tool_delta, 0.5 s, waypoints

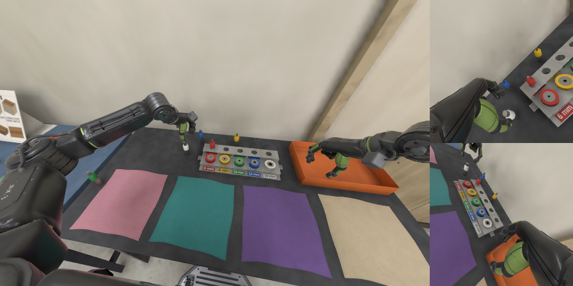R 345 379 288, 0 100 0, -41 0 91, 52, tips 15 13 125, 24 80 126, 6 81 126, -10 40 66, -21 39 59. L -119 412 481, 0 100 0, -33 0 -94, 53, tips 15 -13 125, 23 -80 125, 6 -81 125, -10 -40 66, -21 -39 60. Base. Head 9 43. Camera 1397, 0 69 73, 100 0 0

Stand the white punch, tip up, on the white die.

R500500500500500500500t500499500i500500500m500500500r500500500l499500500 L474496523500500499501t500500500i500500500m500500501r500500500l500500500 B500500500
